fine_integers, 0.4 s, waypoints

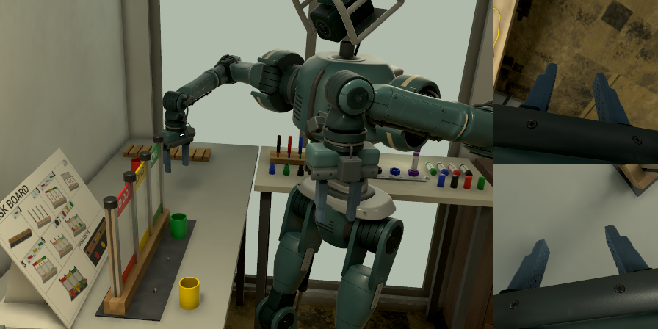R 250 -453 144, 0 1 -100, 99 16 0, 68. L 493 344 369, 0 0 -100, -84 54 0, 44. Base. Camera 1142 797 763, -64 -67 -37, -73 68 3
25004,-45309,14379,-20382,-23837,-117,6808,49299,34391,36895,-15118,27535,-8,4386,0,0,0

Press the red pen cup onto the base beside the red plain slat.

23119,-57258,15339,-25903,-17756,-74,6741,49324,34407,36943,-15202,27479,2,4386,-1,-4,0
